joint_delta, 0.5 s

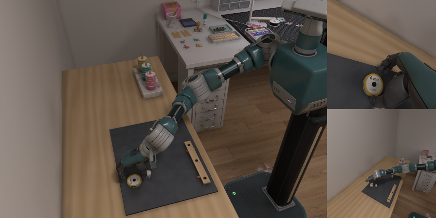R joints 68 5 -68 56 25 -80 73, 720 11 47, 1 0 -100, 91 -41 1, 59, tips 15 9 124, 24 84 125, 7 84 125, -10 40 66, -22 39 60. Torso joints 657. Base. Camera 825 700 948, -25 -72 -64, -94 34 -3

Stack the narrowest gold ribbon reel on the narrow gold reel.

R499502490498504511507500t500500500i500500500m500500500r500500500l500500499 B500500500
